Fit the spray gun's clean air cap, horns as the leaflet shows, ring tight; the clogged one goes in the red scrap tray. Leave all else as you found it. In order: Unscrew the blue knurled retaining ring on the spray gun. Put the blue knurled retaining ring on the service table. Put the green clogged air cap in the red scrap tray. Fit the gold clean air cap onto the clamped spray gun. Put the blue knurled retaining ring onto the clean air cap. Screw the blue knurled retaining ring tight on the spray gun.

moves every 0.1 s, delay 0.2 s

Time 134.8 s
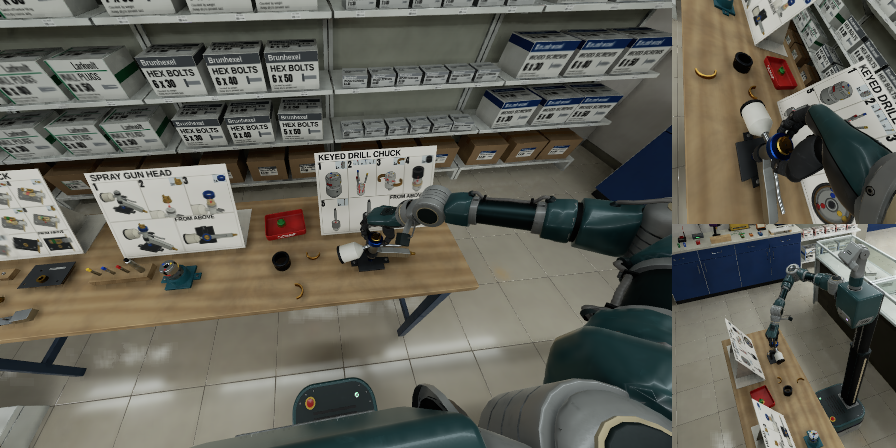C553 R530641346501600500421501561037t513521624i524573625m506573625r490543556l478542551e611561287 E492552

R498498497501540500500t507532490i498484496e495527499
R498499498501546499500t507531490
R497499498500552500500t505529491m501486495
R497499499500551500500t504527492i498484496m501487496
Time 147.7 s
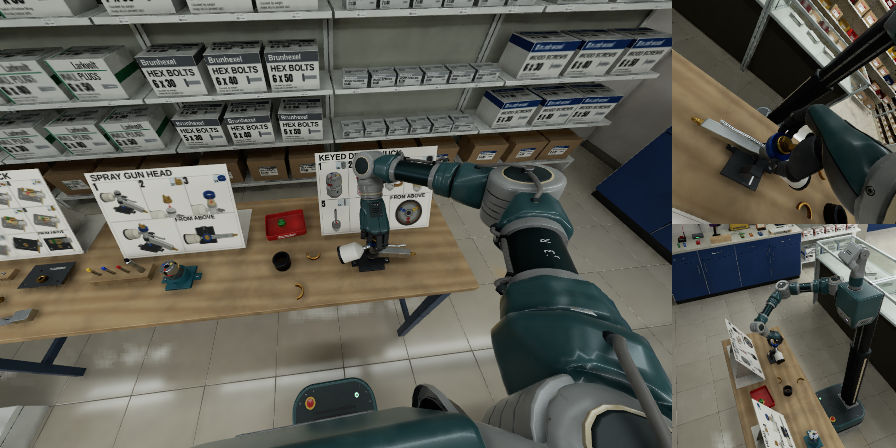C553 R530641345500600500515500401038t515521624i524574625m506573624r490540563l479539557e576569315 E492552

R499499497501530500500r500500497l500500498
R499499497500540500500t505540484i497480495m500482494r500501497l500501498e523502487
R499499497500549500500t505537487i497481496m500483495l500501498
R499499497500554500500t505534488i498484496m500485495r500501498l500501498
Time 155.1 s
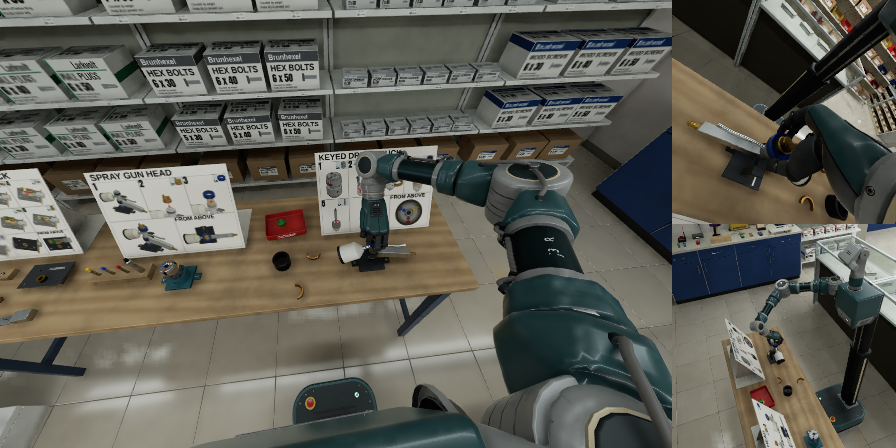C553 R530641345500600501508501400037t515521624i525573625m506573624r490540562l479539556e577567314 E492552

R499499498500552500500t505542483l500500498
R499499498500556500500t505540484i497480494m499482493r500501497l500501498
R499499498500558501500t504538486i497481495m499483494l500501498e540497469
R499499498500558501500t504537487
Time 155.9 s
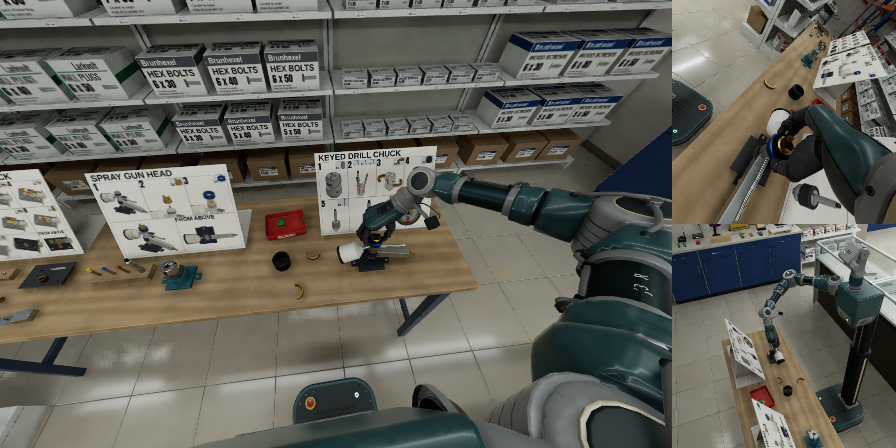C552 R530642346501600500400501493037t515520624i524573625m505572625r490542557l478541551e604566295 E492552

R499499498500529500500
R498499497500529500500t505535488i497482495m500483494
R498499496500529500500m499484494e507505489
R498499496500528500500r500501500e507515488
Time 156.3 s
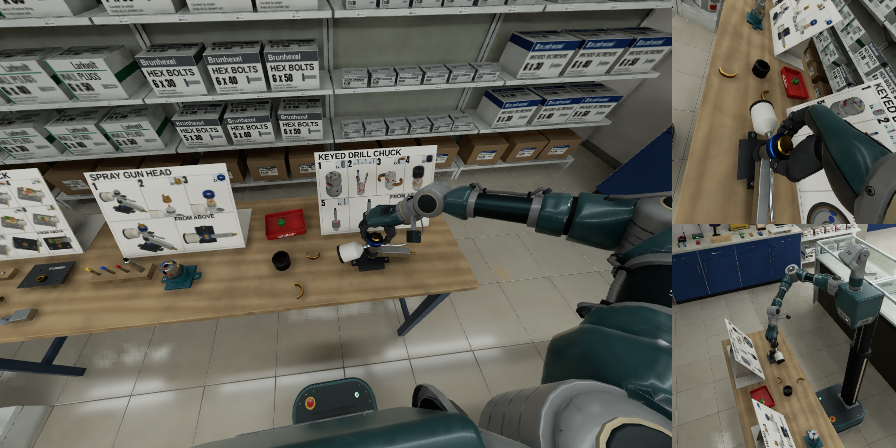C552 R530641346501600500410501543037t515520624i525572625m506573625r490542556l478542551e609559289 E492552

R498499497501528500500i498481495m500483494e505520489
R498499497501530500500t505537487i498480495m501482494e502524491
R498499497500537500500e497532494
R498498498500545499500
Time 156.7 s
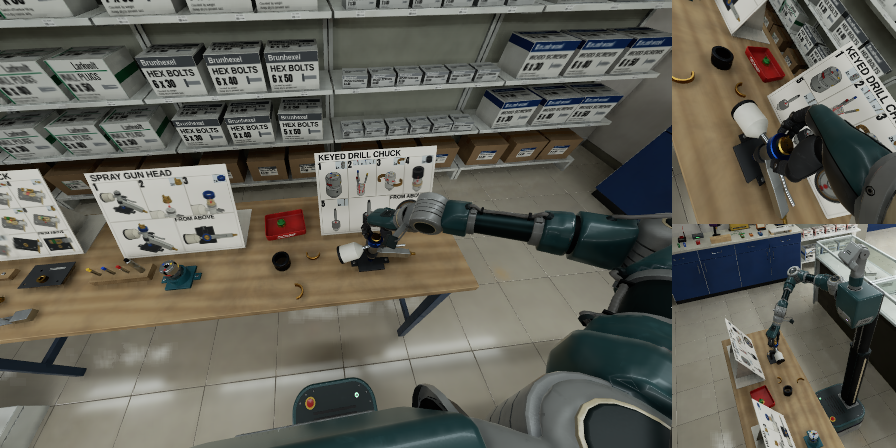C553 R530642345500600500436500576037t514520624i524573625m505573625r490543556l478542551e612565285 E492552

R498498498500548499500
R498499499501547500500t507534488
R499498499501540500500t509533489i497482495m499482493
R500498498500531499500t512532490m498482494
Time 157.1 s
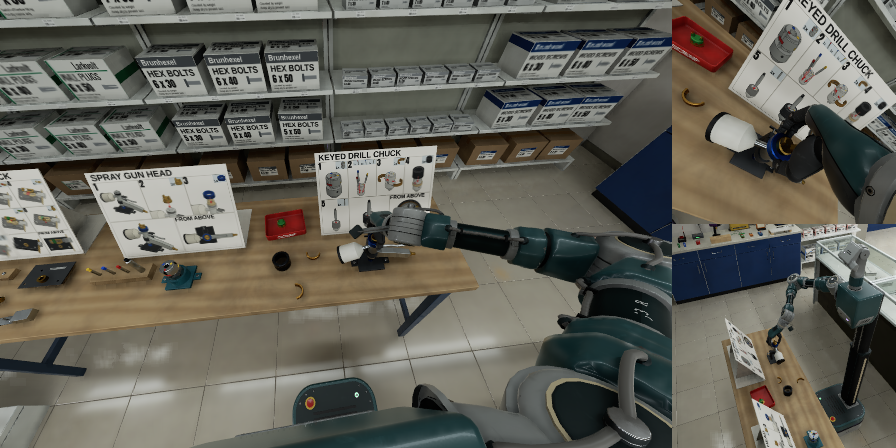C553 R530642345500600500495500600037t510521624i525572626m507574626r490543556l478542551e608577286 E492552

R500498498500519499500
R502499498500509499500t514531491i496484496
Rt515531490i496485496m498480493
R500499498500500500500t516531490
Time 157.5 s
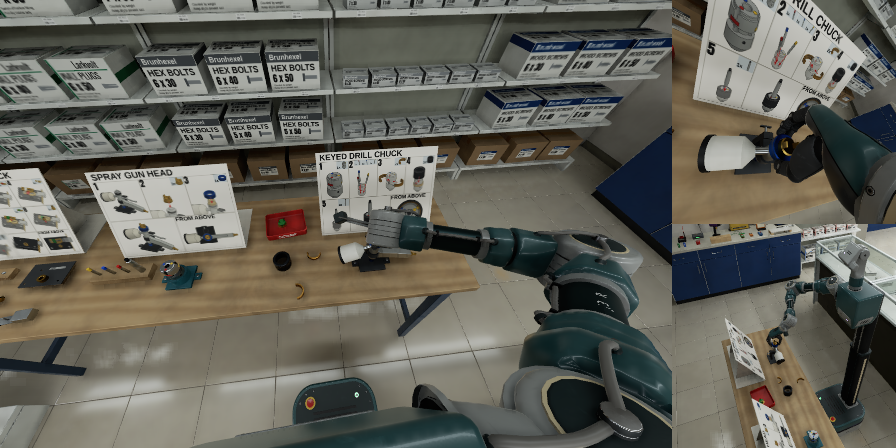C553 R530642345499600501532499595037t509521624i525571625m507576626r490543556l478542551e601584292 E492552

hold
hold
hold
Rt515531490
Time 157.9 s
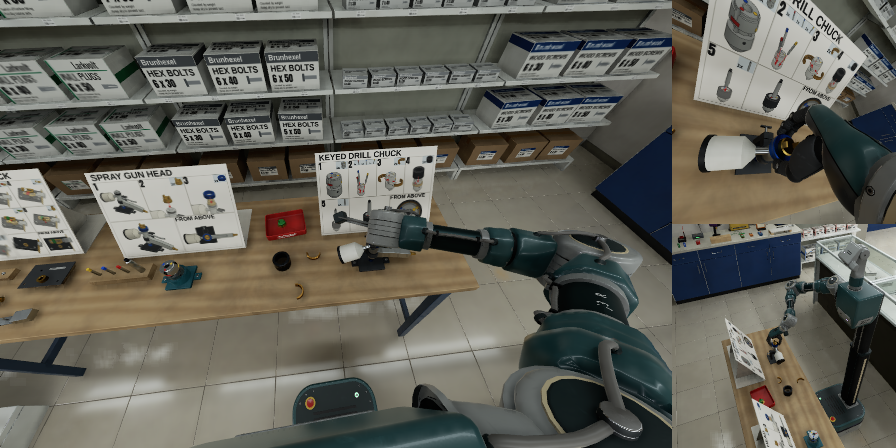C553 R529642345498600501530499595037t511521624i524571625m507576626r490543556l478542551e601584292 E492552

Rt513525493i498488497m498484495
Rt505510499i499495499m499494499
R501498498t499500500i500501500m500501500
Rt500499500
R500497498t500499500i499501500m500501500
R500491498t500498500i499502500m500502500
R500483498t501494500i499504500m500504500r500499501l500500501
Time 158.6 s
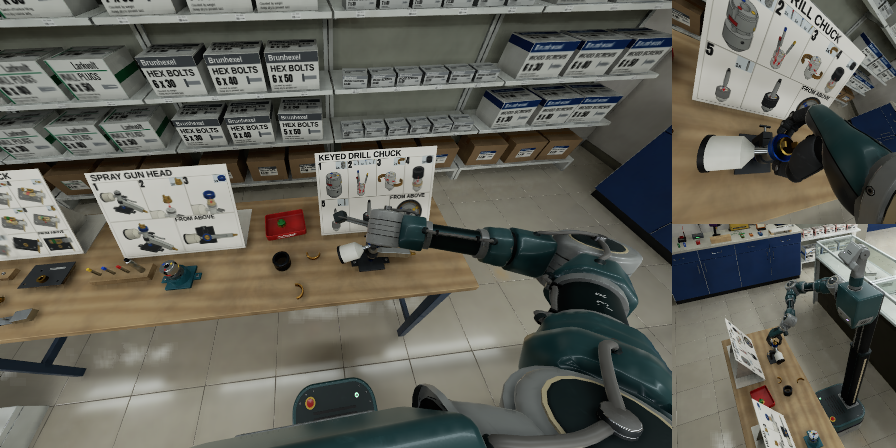C552 R529641346499600501531499595041t511519624i525573626m507578626r490543556l478542551e601584292 E492552

R505473497502500505500t502490500i500510499m500509499r500498503l501498503
R512465495504500511500t503487500i500514500m499513499r500499503l501498505
R523467491506499519500t503489500i500511500r500499506l500499503
R531475489508499525500t502494500m499504500r500499505l500500502
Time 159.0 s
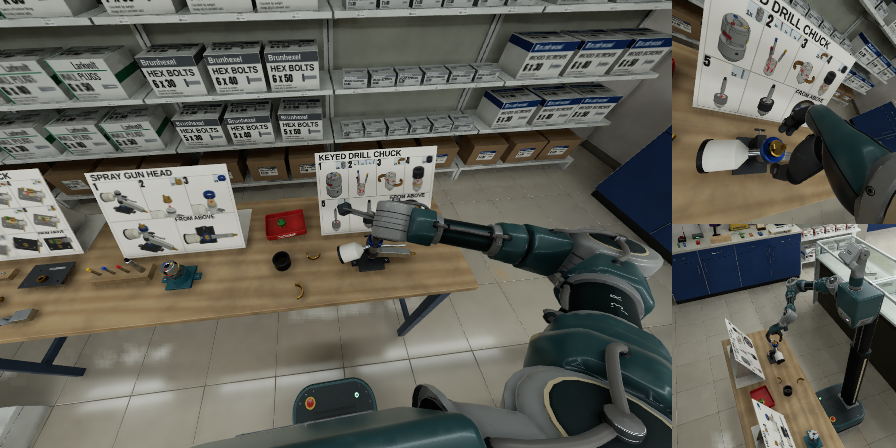C553 R531633345493600503532499595057t512511624i524582625m507585626r490542558l478540553e603581291 E492552

R534481488509499528500m500499500r500500503l500500502
R533484488510499529500r500500502
R531486489509500528500m500499500r500500502l500500502
R529488490508500526500
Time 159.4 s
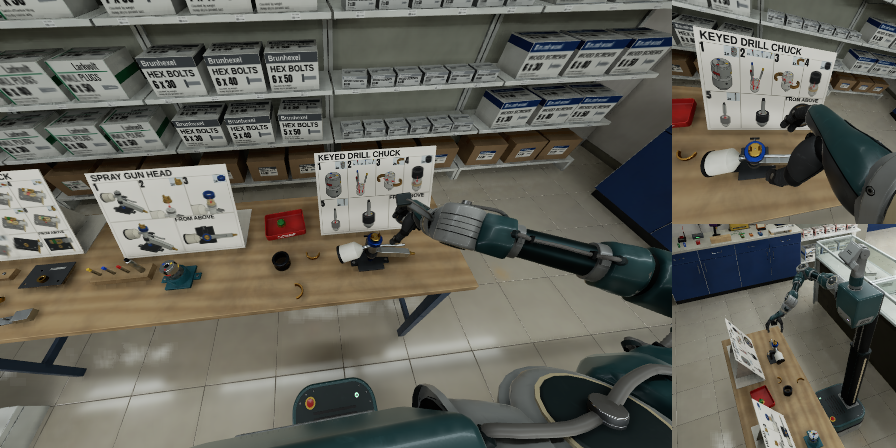C552 R543622342458590514531500595072t515503624i524590626m506591625r490541563l478540557e620566267 E492552

R523492491507499521500l501500502
R516496491504499515500r500499501
R508498495502499508500
R502499498
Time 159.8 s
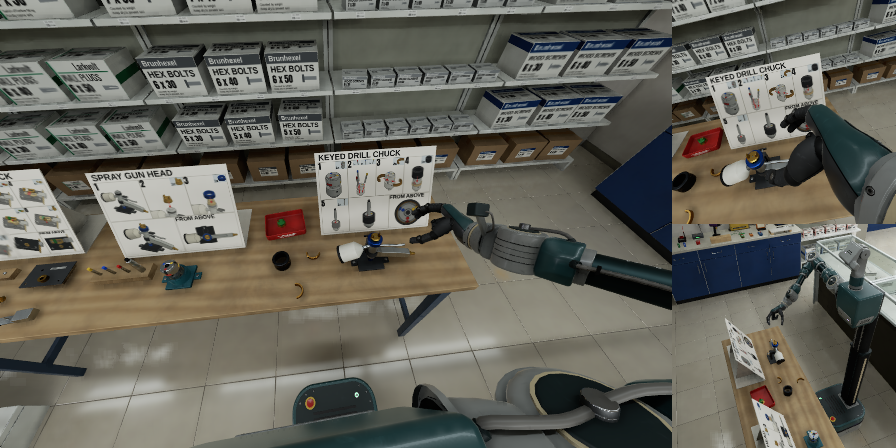C552 R554617339430568523530499595072t515503624i524590626m506590625r490541565l479540559e625549247 E492552

hold
hold
hold
hold
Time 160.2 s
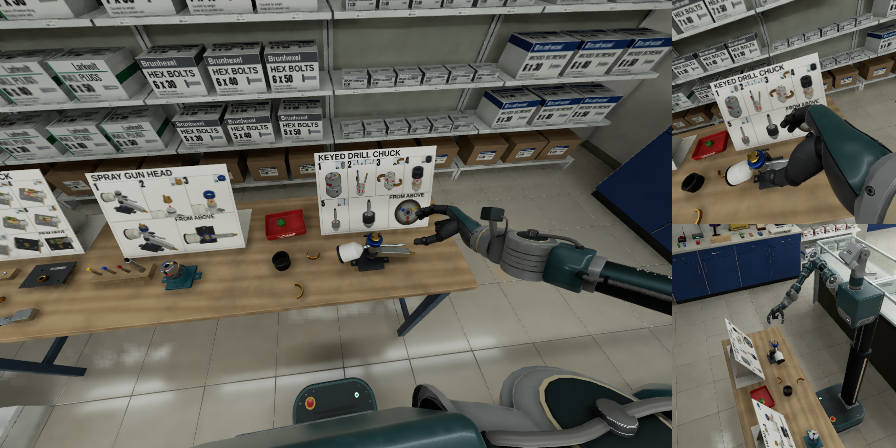C552 R555616338427564523530500595072t515503624i524590626m506590625r490540566l479540559e626549244 E492552

hold
R499499500
hold
hold
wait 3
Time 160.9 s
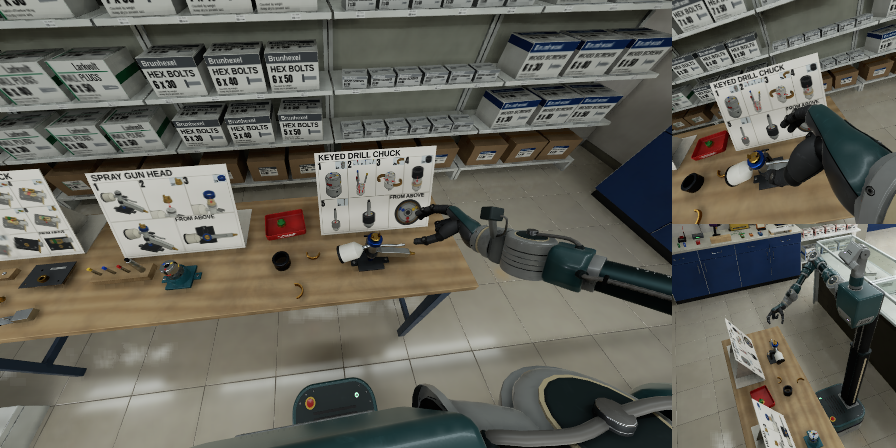C552 R555616338427565523530499596072t515503624i524590626m506590625r490540566l479540559e626549244 E492552

hold
hold
hold
hold
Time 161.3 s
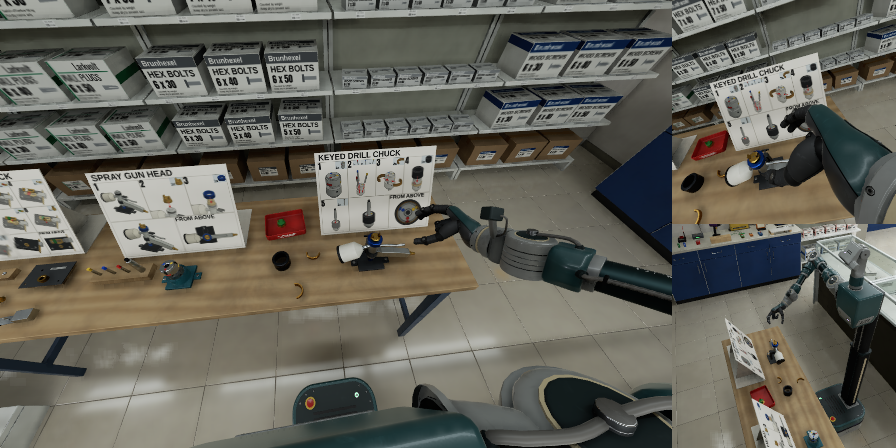C552 R555616338427565523530500595072t515503624i524590626m506590625r490540566l479540559e626549244 E492552

hold
hold
hold
hold
hold
hold
hold
hold
hold
hold
hold
hold
hold
R498499499
done
